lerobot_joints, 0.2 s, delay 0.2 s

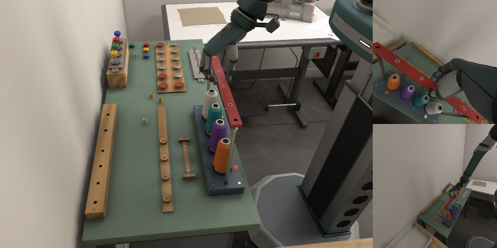R joints -5 25 135 -10 11, 485 57 1093, -11 11 -99, 99 -7 -12, 20, tips 14 30 125, 22 65 124, 4 65 123. Torso joints 853. Base. Camera 669 683 1513, -11 -74 -67, -99 14 0
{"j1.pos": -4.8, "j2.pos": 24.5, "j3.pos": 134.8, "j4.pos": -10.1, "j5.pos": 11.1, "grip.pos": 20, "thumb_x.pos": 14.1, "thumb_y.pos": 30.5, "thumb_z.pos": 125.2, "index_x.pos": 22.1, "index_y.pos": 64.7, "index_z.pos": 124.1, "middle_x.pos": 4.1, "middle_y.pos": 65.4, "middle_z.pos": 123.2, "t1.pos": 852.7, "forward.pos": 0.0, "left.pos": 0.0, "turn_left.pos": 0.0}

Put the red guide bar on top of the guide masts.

{"j1.pos": -4.8, "j2.pos": 27.2, "j3.pos": 134.6, "j4.pos": -12.6, "j5.pos": 11.1, "grip.pos": 5, "thumb_x.pos": 14.5, "thumb_y.pos": 41.7, "thumb_z.pos": 122.6, "index_x.pos": 21.7, "index_y.pos": 60.0, "index_z.pos": 122.6, "middle_x.pos": 3.7, "middle_y.pos": 60.7, "middle_z.pos": 121.5, "t1.pos": 852.8, "forward.pos": 0.2, "left.pos": 0.0, "turn_left.pos": 0.0}
